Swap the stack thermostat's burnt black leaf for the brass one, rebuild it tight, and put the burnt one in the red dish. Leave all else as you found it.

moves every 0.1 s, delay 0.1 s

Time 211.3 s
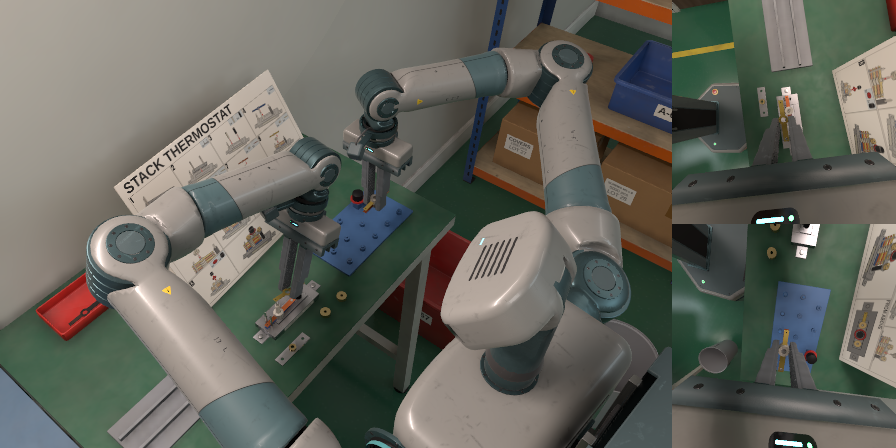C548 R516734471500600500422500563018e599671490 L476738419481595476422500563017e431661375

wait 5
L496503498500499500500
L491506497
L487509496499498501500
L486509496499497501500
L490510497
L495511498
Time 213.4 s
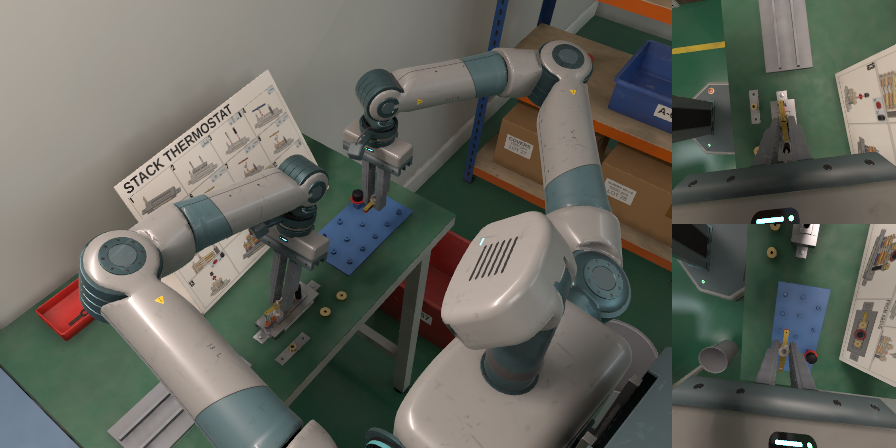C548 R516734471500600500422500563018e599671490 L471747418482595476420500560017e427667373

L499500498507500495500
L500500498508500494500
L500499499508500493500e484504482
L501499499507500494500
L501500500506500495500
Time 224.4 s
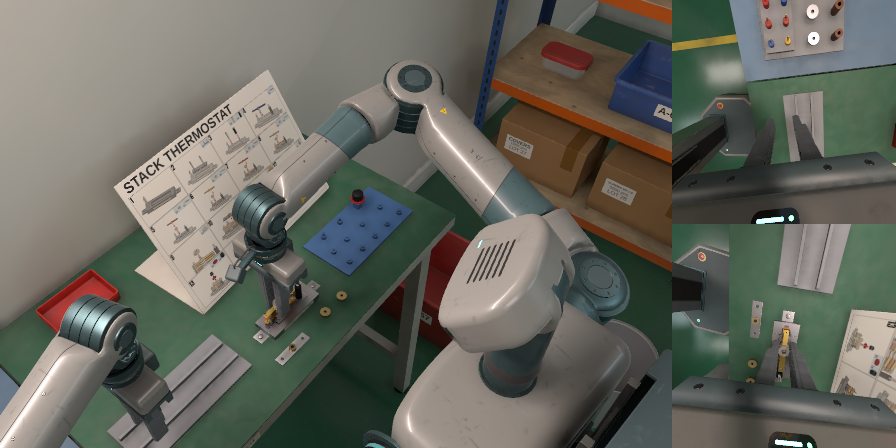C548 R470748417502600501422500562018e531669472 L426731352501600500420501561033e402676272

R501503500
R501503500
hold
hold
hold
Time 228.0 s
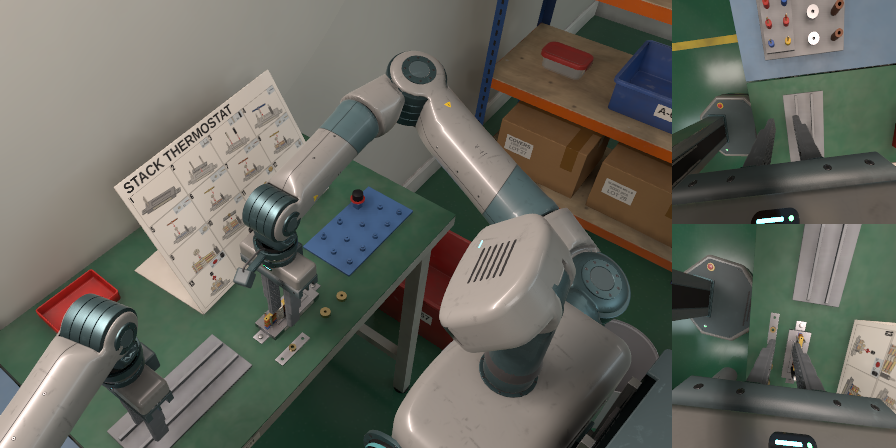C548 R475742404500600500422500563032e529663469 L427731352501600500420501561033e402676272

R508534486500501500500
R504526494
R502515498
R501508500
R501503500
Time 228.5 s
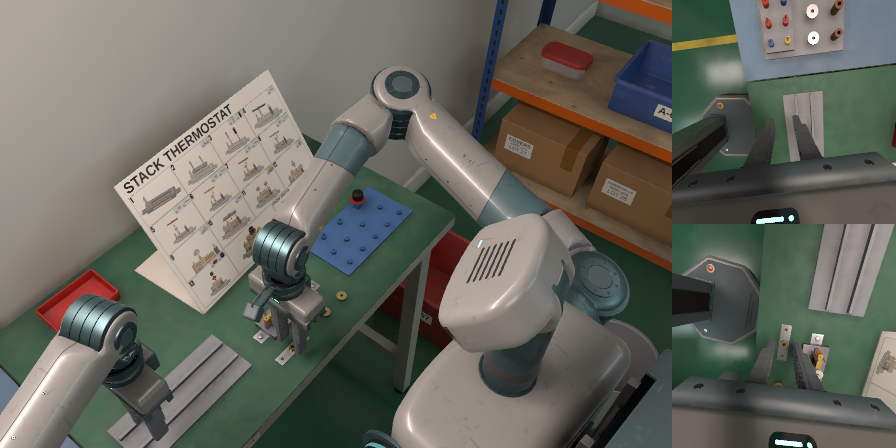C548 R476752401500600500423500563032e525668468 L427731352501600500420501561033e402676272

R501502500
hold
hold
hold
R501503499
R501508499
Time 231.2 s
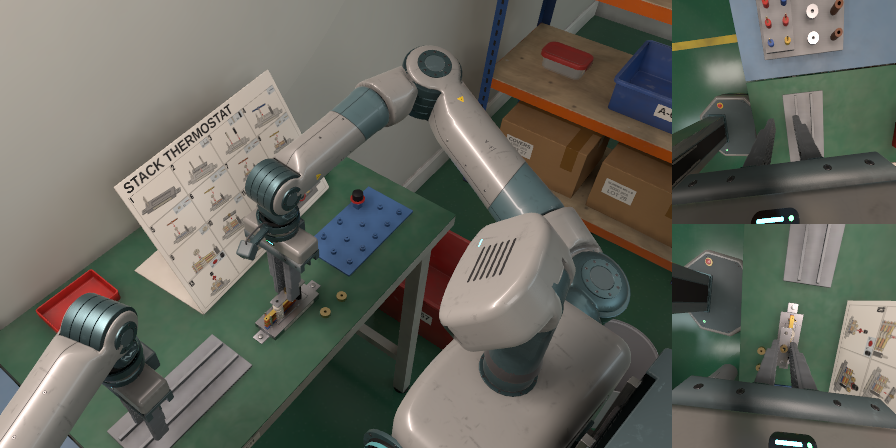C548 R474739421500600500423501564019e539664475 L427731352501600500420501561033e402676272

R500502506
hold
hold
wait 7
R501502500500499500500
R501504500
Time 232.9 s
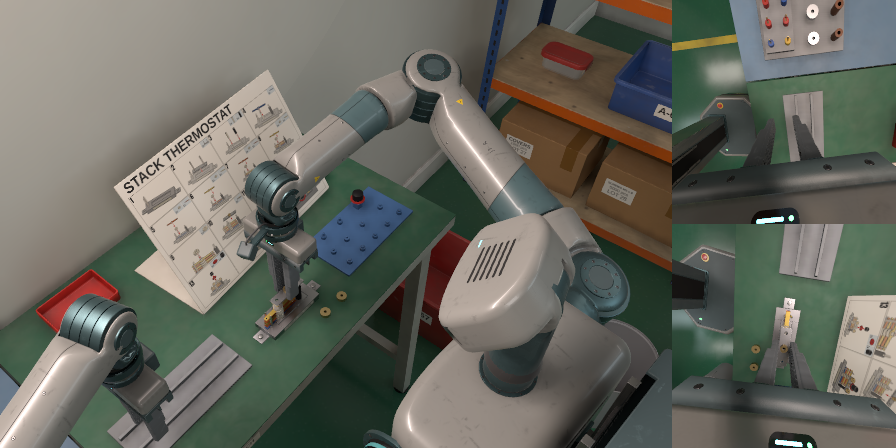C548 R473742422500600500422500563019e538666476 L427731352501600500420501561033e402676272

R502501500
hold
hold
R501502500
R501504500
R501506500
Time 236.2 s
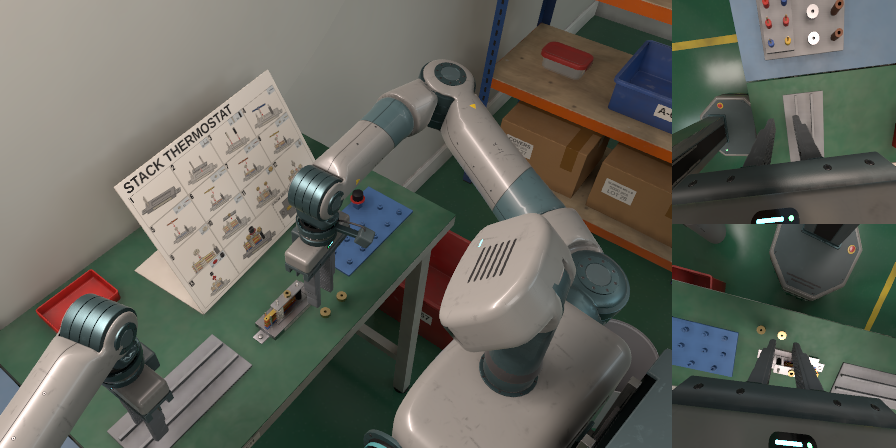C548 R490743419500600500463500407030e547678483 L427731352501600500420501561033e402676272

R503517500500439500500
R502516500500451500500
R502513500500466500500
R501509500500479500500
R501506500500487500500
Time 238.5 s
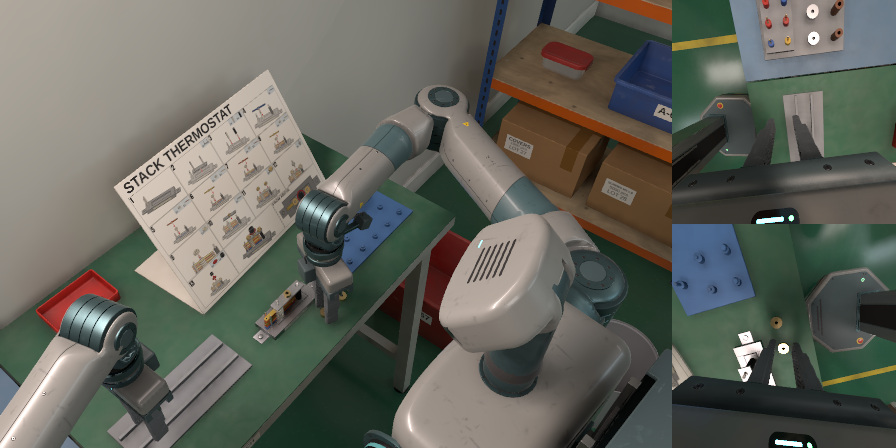C548 R492755420500600500546499411030e547690485 L427731352501600500420501561033e402677272

R501499500
hold
R501495500
R501487500
R500473500e500479498
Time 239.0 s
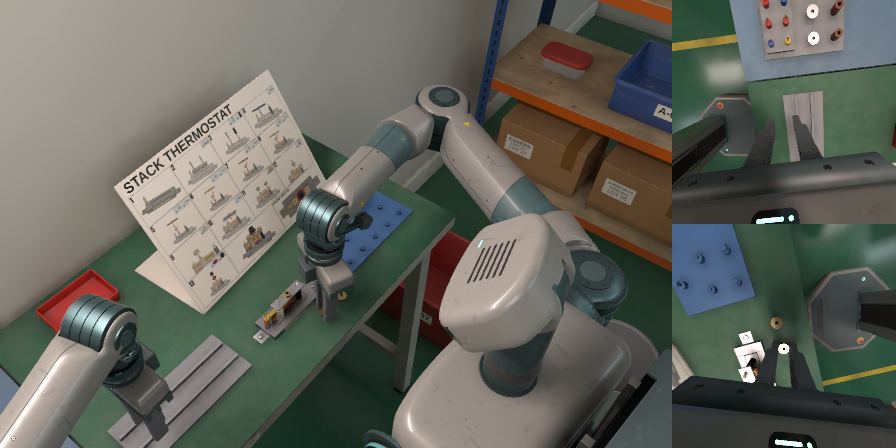C548 R492755420500600499546500411019e547690485 L426731352501600500420501561033e402677272

R498459500500501500500
R488455498
R471461495500502499500
R455472493500503499500
R447482493501504500500
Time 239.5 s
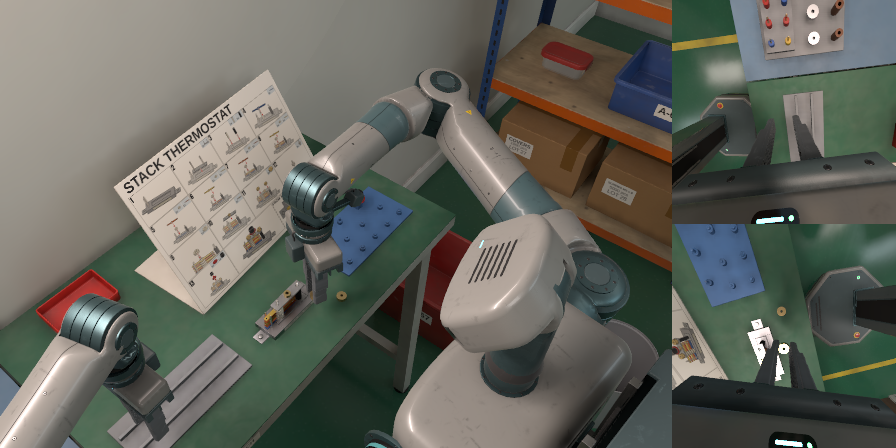C548 R483738419501600499544499410019e541678480 L427731352500600500420501561033e402677272

R453489493
R466494495
R479496497500501501500 L502498500
R489497499
R494498500500501501500
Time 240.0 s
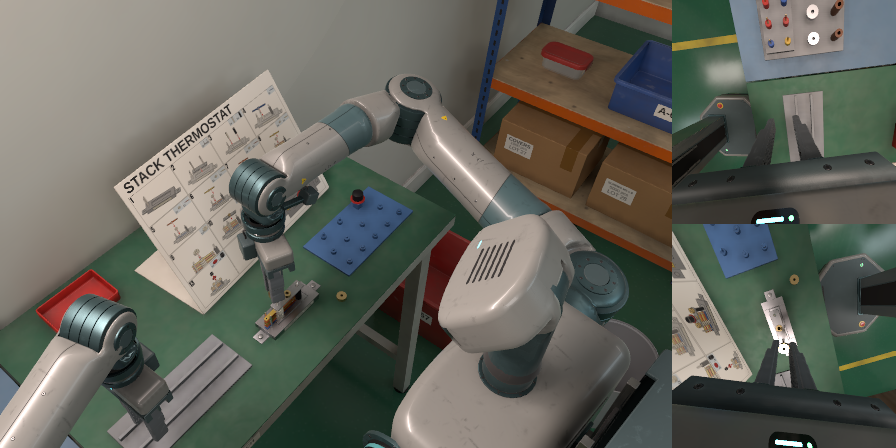C548 R469735416501600500541500409019e531676474 L426731352501600500420501561033e402677272

hold
hold
R501499500
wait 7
R505503501
R508508502
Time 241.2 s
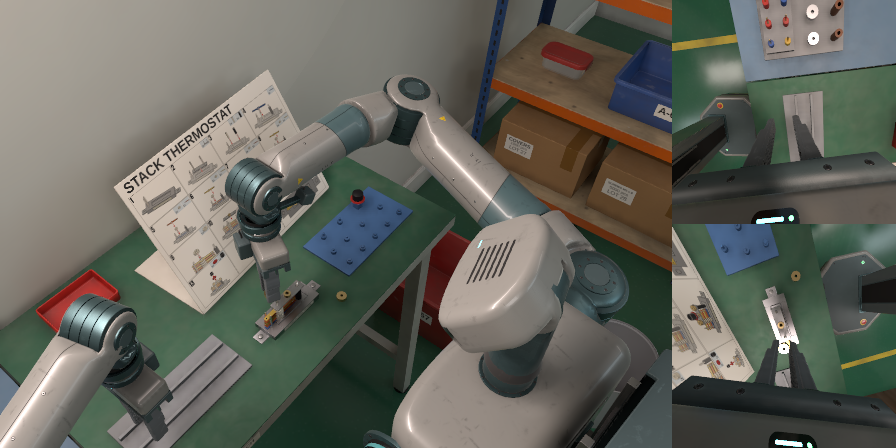C548 R467735416500600500541500409019e530676473 L426731352501600500420501561033e402677272

R510511502
R508512502
R506510501e503505503
R503509500e501505502
R502507500e500504501
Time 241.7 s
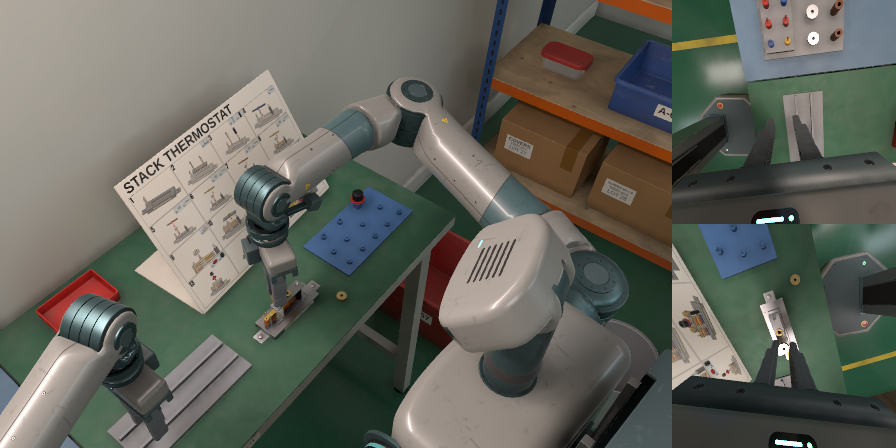C548 R470740417500600500541500409019e532679475 L426731352501600500420501561033e402676272

R501507500e500505501
R501505500
hold
hold
hold
R502500499500524500500
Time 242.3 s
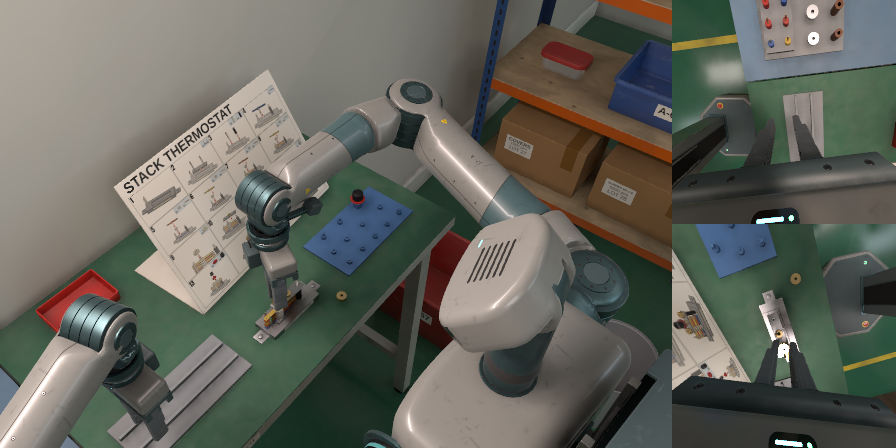C548 R470742417500600500541500409019e532680475 L426731352501600500420501561033e402676272

R502500499500547500500
R502500499500565500500
R501500499500569500500e500490498
R501500499500570500500
R501500499500570500500
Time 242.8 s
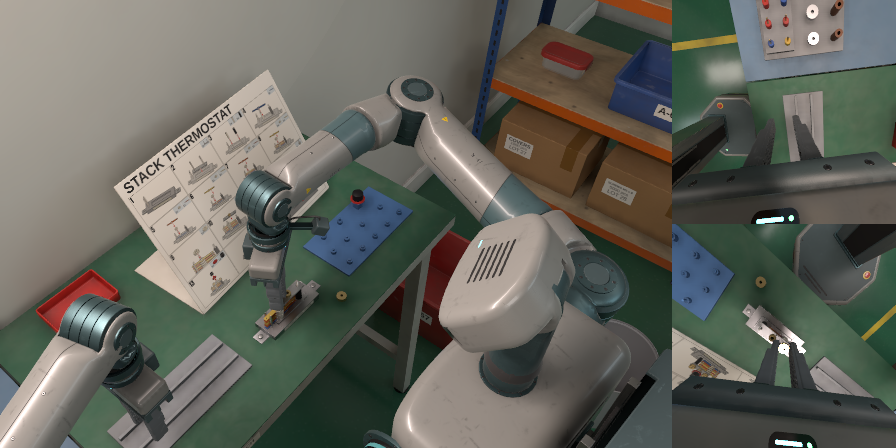C548 R470742417500600500467500406019e532676475 L426731352501600500420501561033e402676272

R501500499500570500500e500487497
R501500499500570499500
R501500500500570499500
R501500500500570499500
R501500500500570500500e500486496
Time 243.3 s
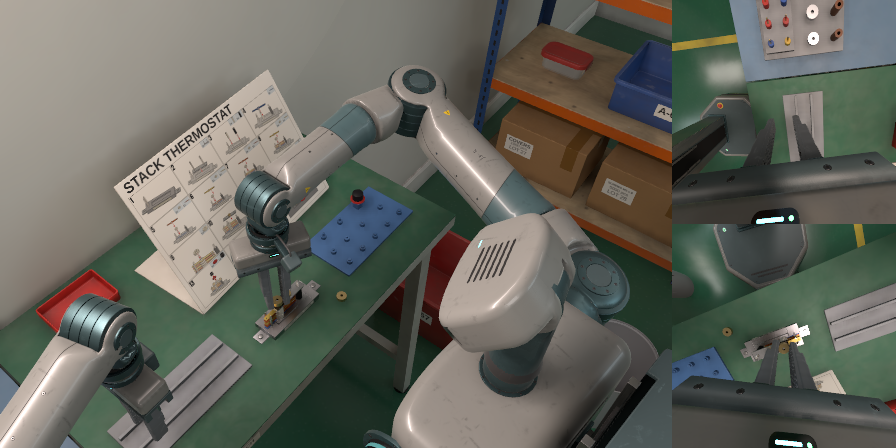C548 R470742416500600499401500484019e533671474 L426731352501600500420501561033e402676272

R501500500501570500500
R501500500501570500500
R501500501500570499500
R501500501500570500500e501485495
R501500501500570500500
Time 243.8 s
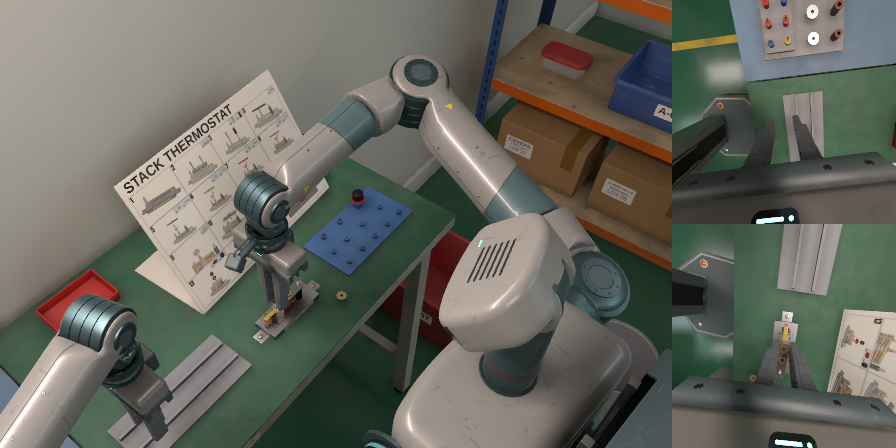C548 R469742417500600500438500578019e533664472 L426731352501600500420501561033e402676272

R502500501500570500500
R502500501500570499500e501483494
R502500501500571499500
R502500500500572499500
R502500500500573500500
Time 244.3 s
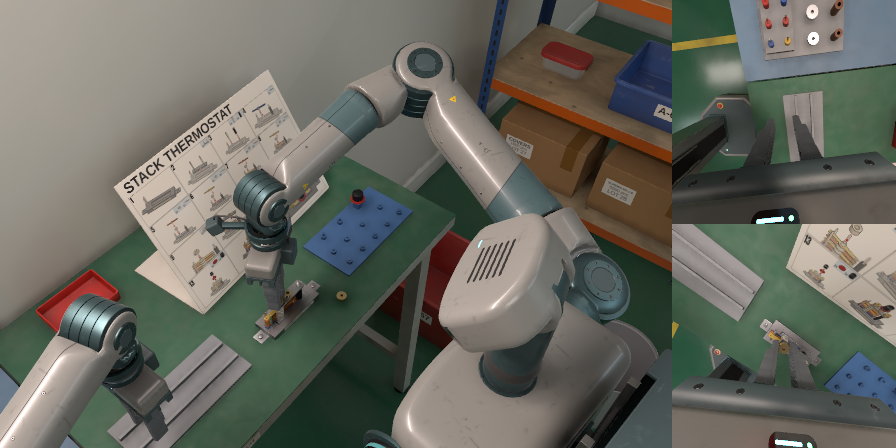C548 R469742417500600500539500592019e534656469 L426731352501600500420501561033e402676272

R502500500501573500500
R502500500500573500500e500478488
R502500500500573499500
R502500500500568499500
R502500499500546499500
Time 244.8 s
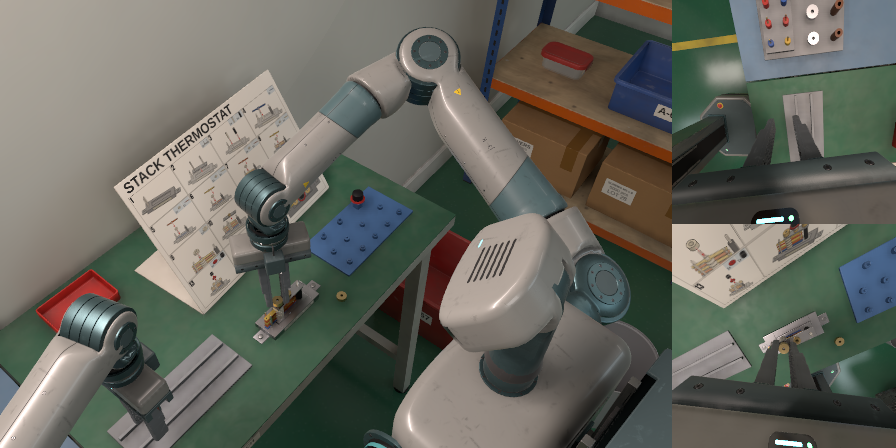C548 R469742418500600499599500517019e535648466 L426731352501600500420501561033e402676272

R502500499501517500510
R502500500500480500508
R501500500500451500500
R501499500500433500500
R501499500500427501500e498523512
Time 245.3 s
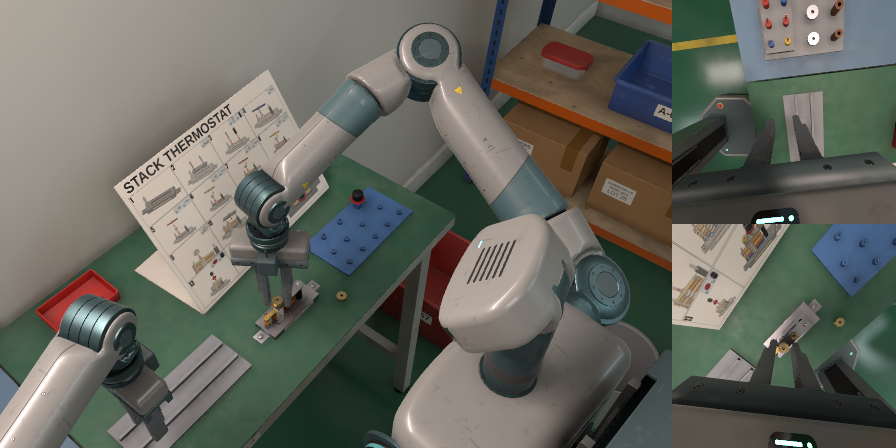C548 R470742417500600500599500513027e534649466 L426731352501600500420501561033e402676272

R501499500500427501500
R501499500500427500500
R502499500500428500500
R501499500500429500500
R501499500499430500500e499519507
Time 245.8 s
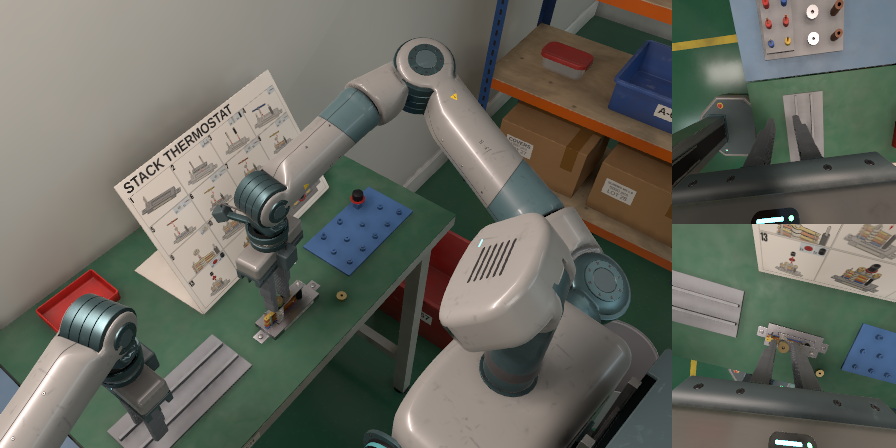C548 R470742417500600500533500595027e534659471 L426731352501600500420501561033e402676272

R501499499500430500500
R502499499500430500500
R501499499500430501500
R501499500499430501500e499517505
R501500500499430500500
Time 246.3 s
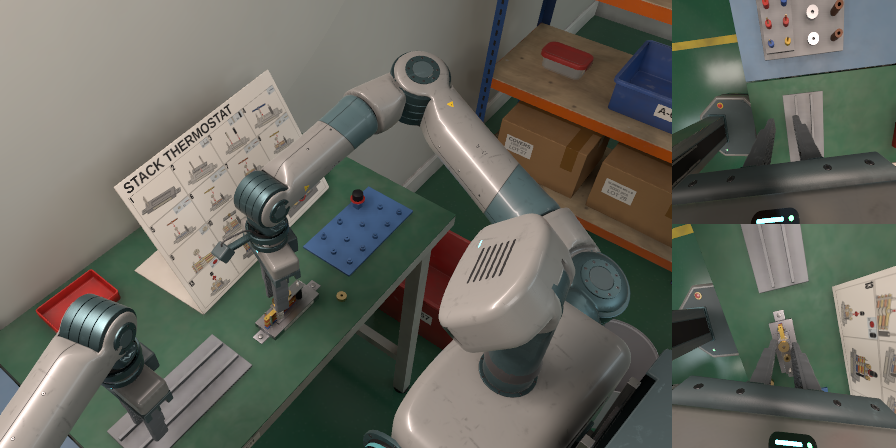C548 R470742417500600500433500574027e533666473 L426731352501600500420501561033e402676272

R502499500500430500500
R502499500500430500500
R501499500500430500500e498514503
R501499500500430500500
R501499499500430500500
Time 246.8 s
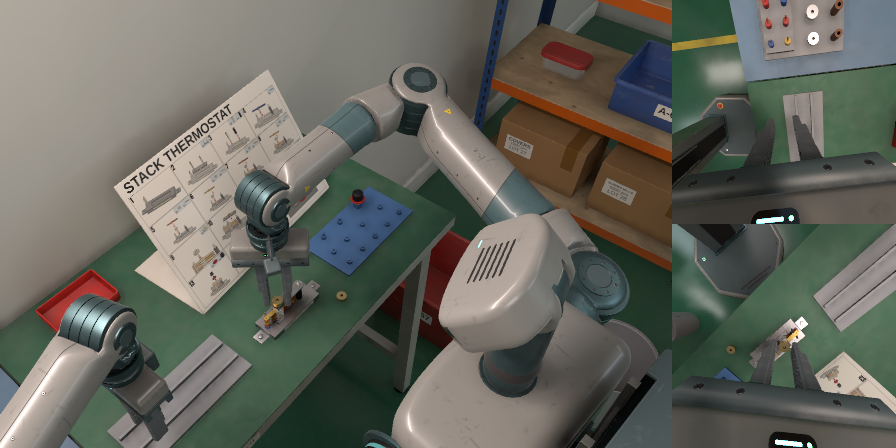C548 R470742417500600500403500477027e533672474 L426731352501600500420501561033e402676272

R501500499500430500500
R501500500500430501500e498512501
R502500500500430500500
R502499500500430500500
R502499499500430500500
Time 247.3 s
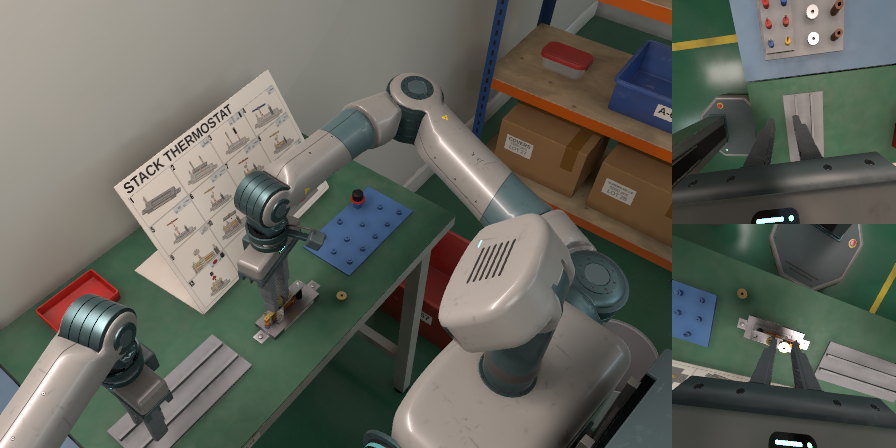C548 R470742417500600500463500407027e532677475 L426731352501600500420501561033e402677272

R501499500500437500500e498510501
R501499500500458501500
R501499500500480500500
hold
hold
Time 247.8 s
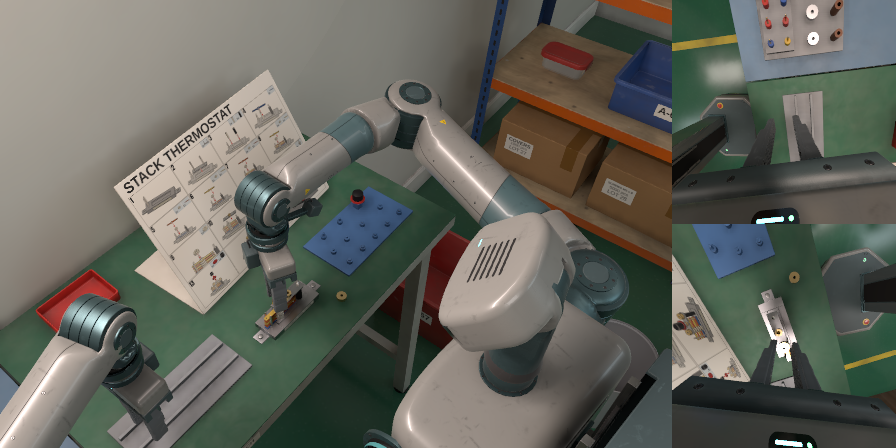C548 R470742417500600500540500409027e531680475 L426731352501600500420501561033e402676272

hold
R501499500500500501483
hold
hold
hold
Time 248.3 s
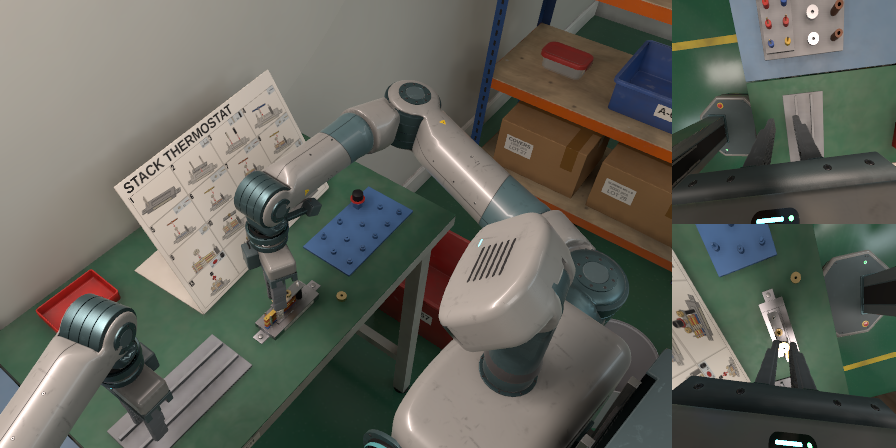C548 R470742417500600500541500409018e531680475 L426731352501600500420501561033e402676272

R502499500500507500500
R502499500500528500500
R502499500500550500500
R501499500500565500500e501491499
R501499500500569500500
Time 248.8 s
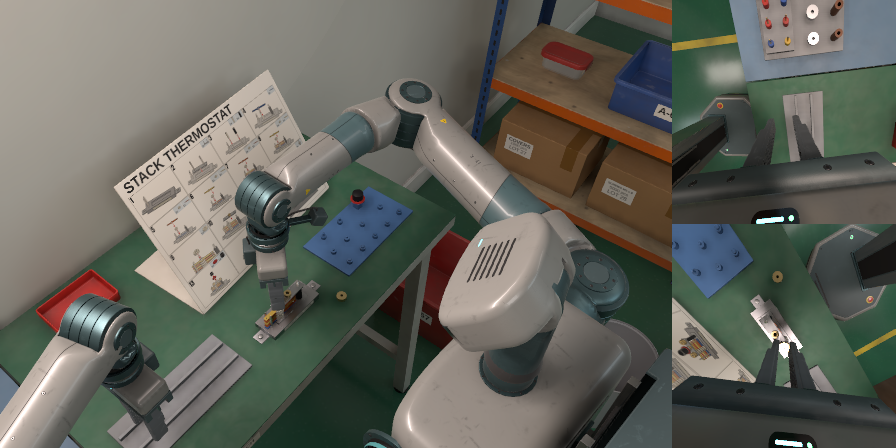C548 R470742417500600500493500400018e532679475 L426731352501600500420501561033e402676272

R501499500500570500500
R501499500500570500500e501487498
R501499500500570500500
R501499500500570500500
R502499500500570500500
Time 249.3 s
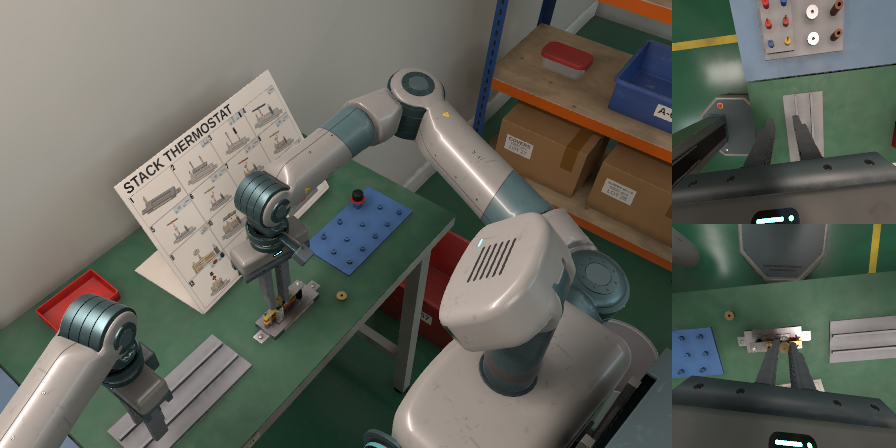C548 R469742417500600500415500448018e532674475 L426731352501600500420501561033e402676272

R502499500500570500500e502485497
R502499500500570500500
R502499500500570500500
R502499500500570500500
R502499500500570500500
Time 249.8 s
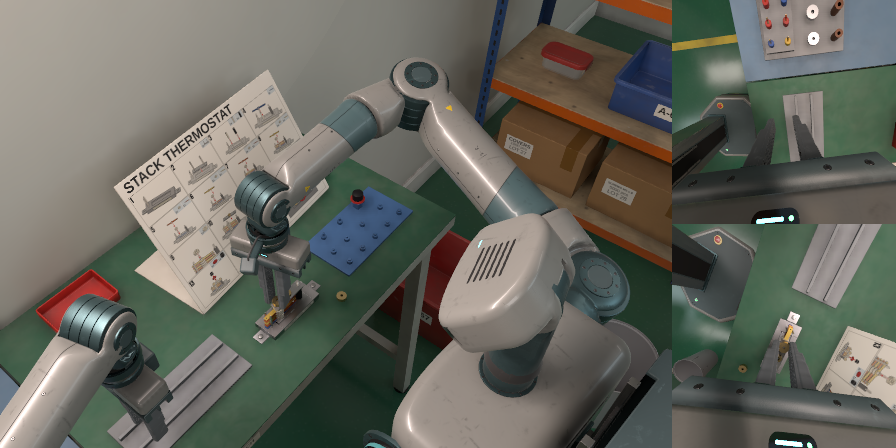C548 R470742417500600500419500559018e533667473 L426731352501600500420501561033e402676272

R501499500500570499500e500485495
R501499500500570499500
R502499500500570499500
R502499500501570500500e501481493
R502499500501570500500
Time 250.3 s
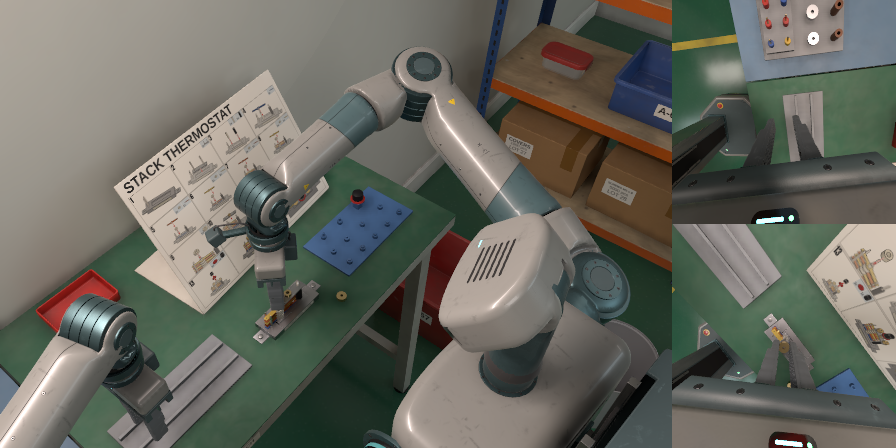C548 R470742417500600499512501599018e534660471 L426731352501600500420501561033e402676272

R502499500501570500500
R501499500500571500500
R501499500500572500500e499479489
R501499500500573499500
R501499500500573499500
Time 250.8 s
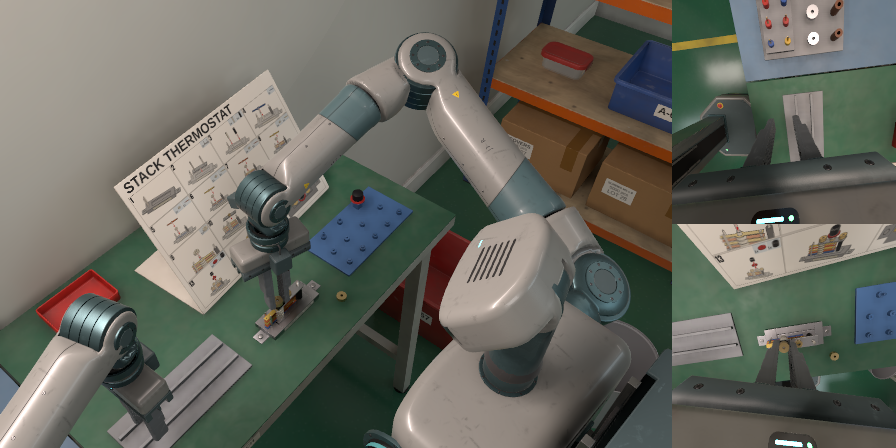C548 R470742417500600499593501536018e535650467 L426731352501600500420501561033e402676272

R502499500501566499500
R502499500501544500500
R502499500501513500510
R501499500500476500509
R501499500500448500500
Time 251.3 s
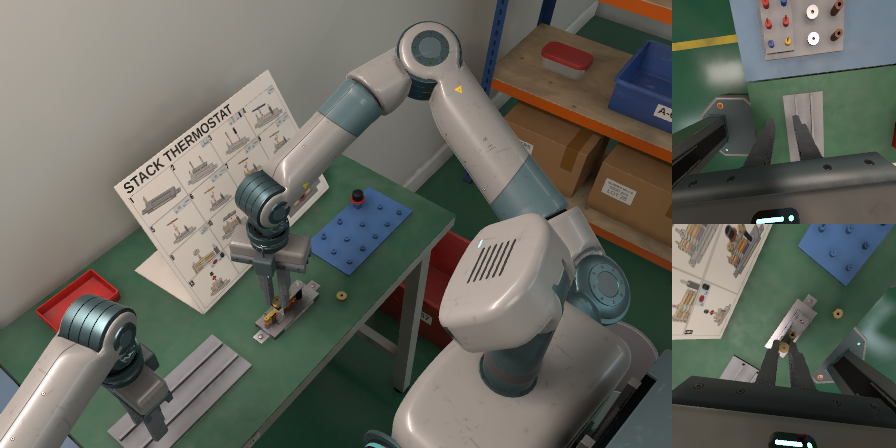C548 R470742417500600500599500487027e535646464 L426731352501600500420501561033e402676272

R501499500500433500500e498522511
R501499500500428500500
R502499499500427500500
R501499500500426500500
R502499500500428500500e499521509
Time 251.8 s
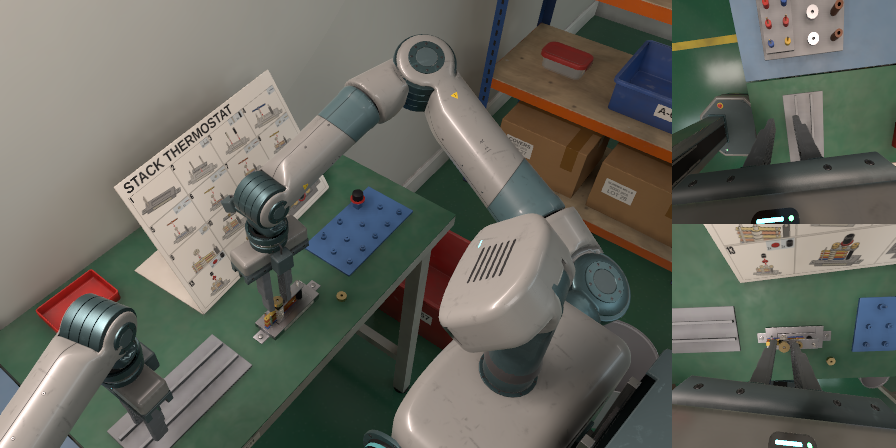C548 R470742417500600500559500580027e534656469 L426731352501600500420501561033e402676272

R501499501499429501500
R502499500499430500500
R501499500500430500500e498518506
R501500500500430500500
R501500499500430501500
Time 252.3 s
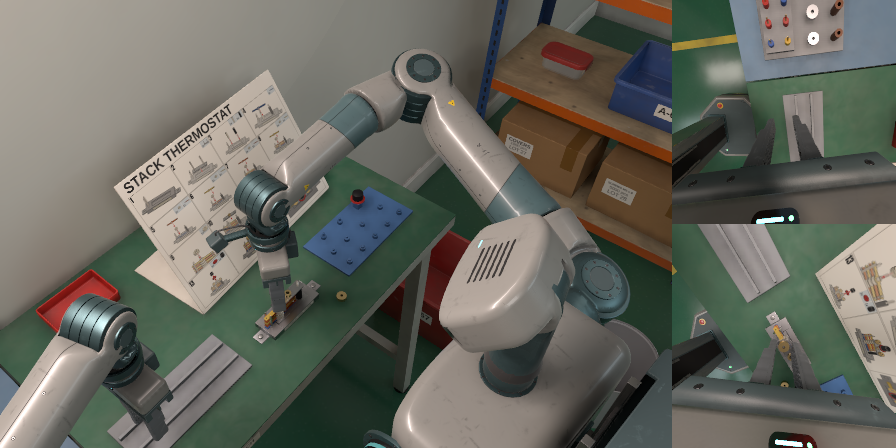C548 R470742417500600500468500595027e534663472 L426731352501600500420501561033e402677272

R501500499499430501500e499516505
R502499500500430500500
R502499500500430500500
R501499500500430500500
R501500500500430500500
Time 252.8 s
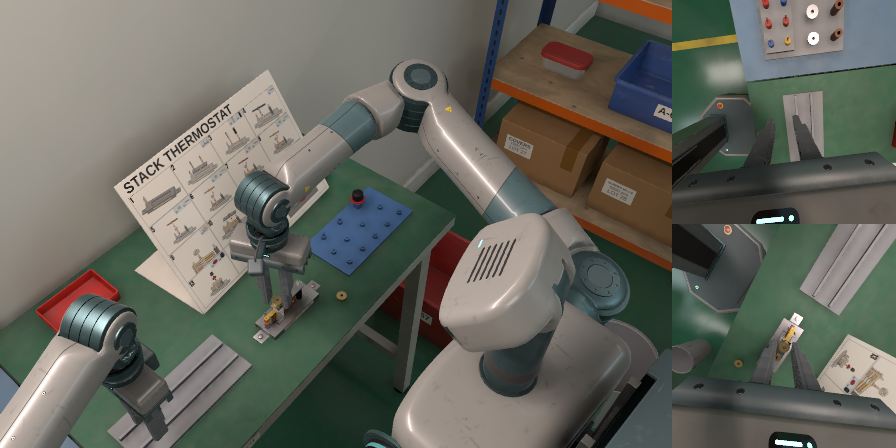C548 R470742417500600500400500507027e533671474 L426731352501600500420501561033e402676272

R501499500500430500500e498512502
R501499500500430500500
R501499500500430501500
R501499500500430500500
R502500500500430500500
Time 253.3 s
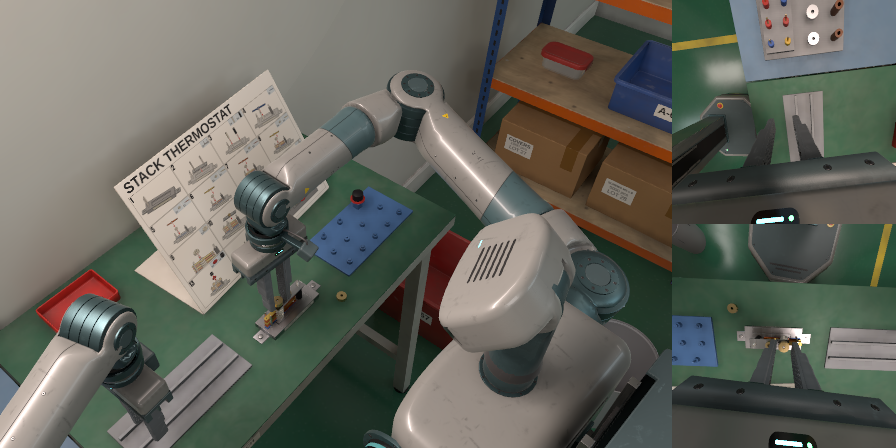C548 R469742417500600500437500422027e532675475 L426731352501600500420501561033e402676272

R502499500500430500500e498511501
R501500500500430500500
R501499500500439500500
R501499500500461500500
R502499500500482500500
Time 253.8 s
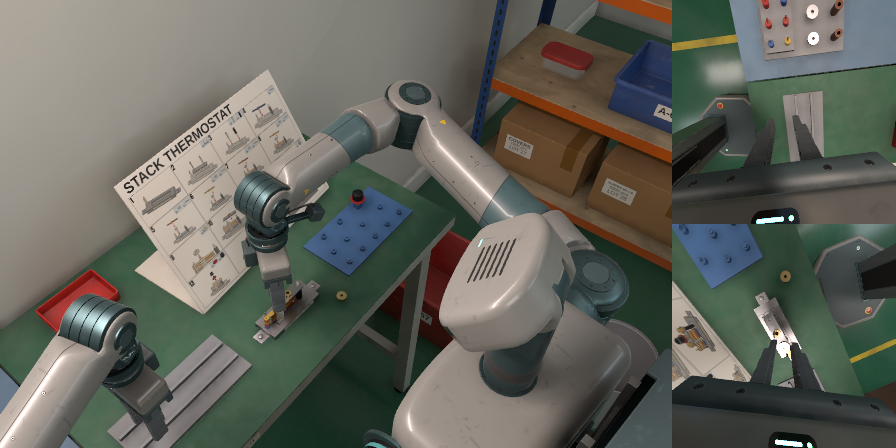C548 R470742417500600500536500407027e531681475 L426731352501600500420501561033e402676272

hold
hold
hold
R501499500500500500483
hold
hold
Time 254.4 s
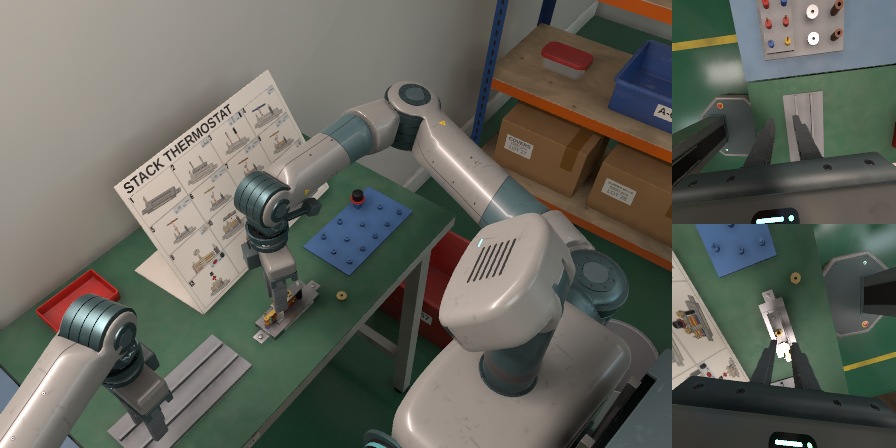C548 R470742417500600500541500409018e531681475 L426731352501600500420501561033e402676272

hold
R501499500500509501500
R501499500500531501500
R501499500500552500500e501491499
R501499500500565500500
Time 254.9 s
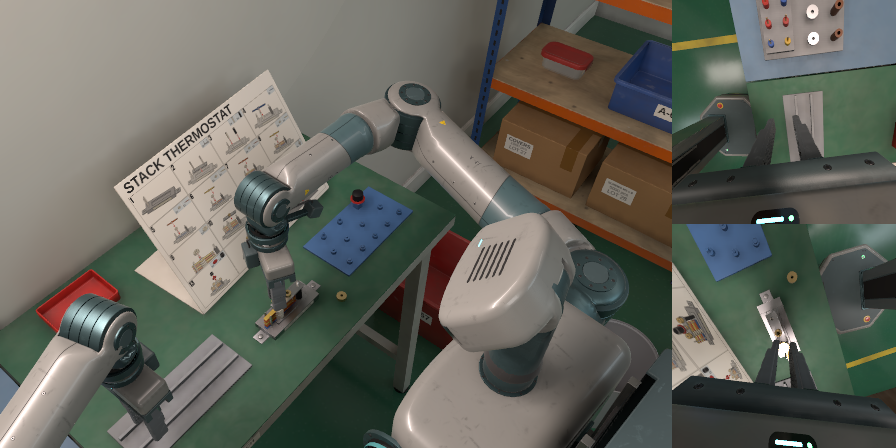C548 R470742417500600500529500404018e531681475 L426731352501600500420501561033e402676272

R502499500500569500500
R502499500500570500500
R502499500500570500500e501488498
R501499500500570500500
R501499500500570500500
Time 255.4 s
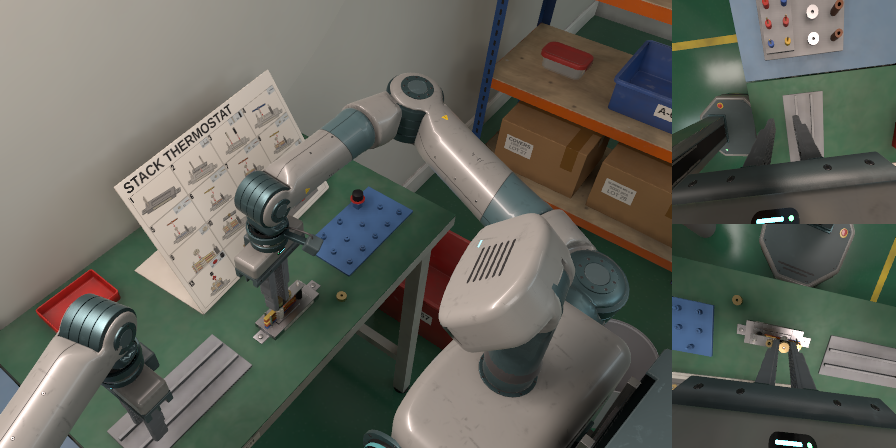C548 R470742417500600500426500433018e532674475 L426731352501600500420501561033e402676272

R502499500500570500500
R502499500500570500500e501486497
R502499500500570500500
R501499500500570500500
R501499500500570500500
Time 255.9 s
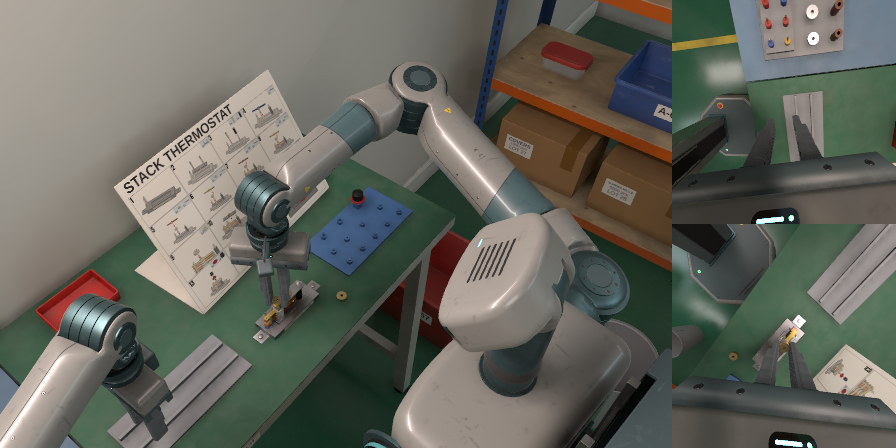C548 R470742417500600500402500522018e533670474 L426731352501600500420501561033e402676272

R501499500500570500500e500485495
R501499500500570500500
R502499500500570500500
R502499500500570500500e501483494
R502499500500570499500
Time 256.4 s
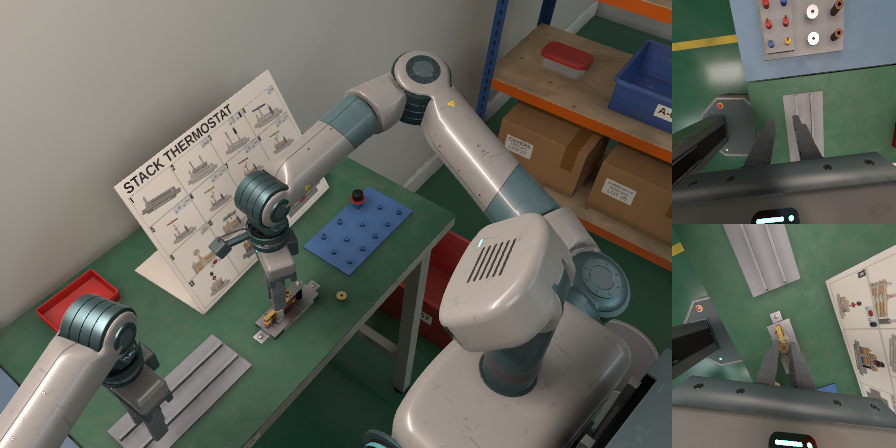C548 R469742417500600500472500596018e534663472 L426731352501600500420501561033e402676272

R501499500500570499500
R501499500501570499500
R501499500501571500500e499479490
R502499500501572500500
R502499500501573500500
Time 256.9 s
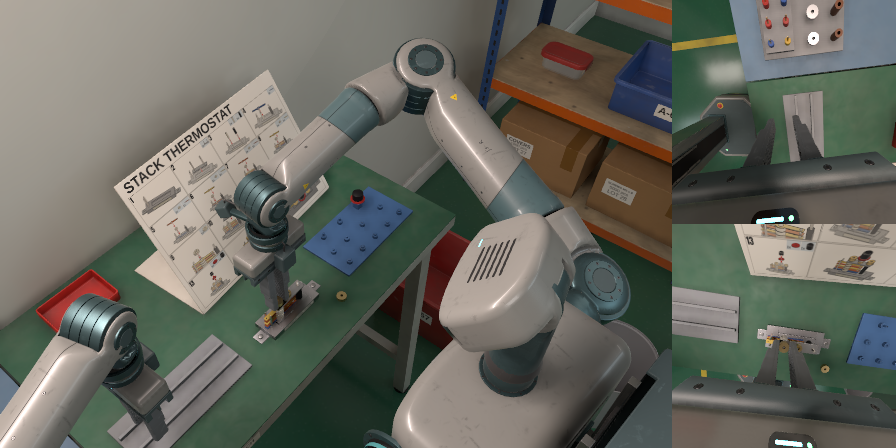C548 R469742417500600500578500563018e534653468 L426731352501600500420501561033e402676272

R502499500500573499500
R501499500500564499500
R501499500500541500500
R501499499500510500510e499496496
R502499499500473500509
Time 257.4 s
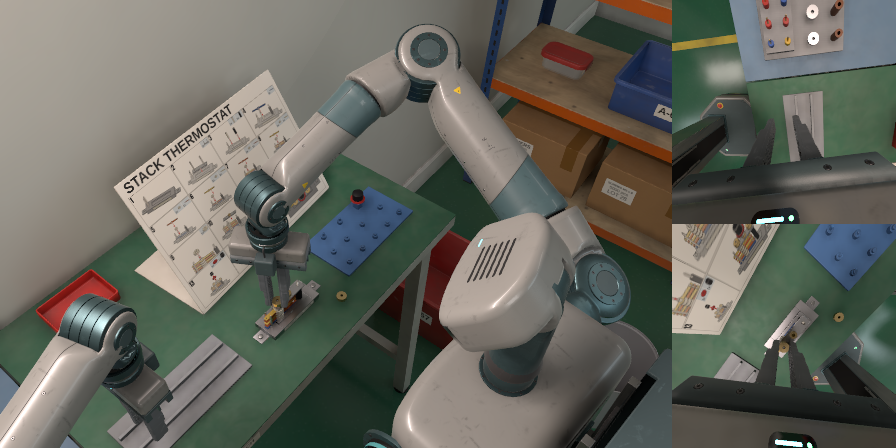C548 R470742417500600500598500478018e534646464 L426731352501600500420501561033e402676272

R502499500500446500500
R502499501500432500500
R501499501500428501500
R501500500500428501500e498522510
R501500500500429501500
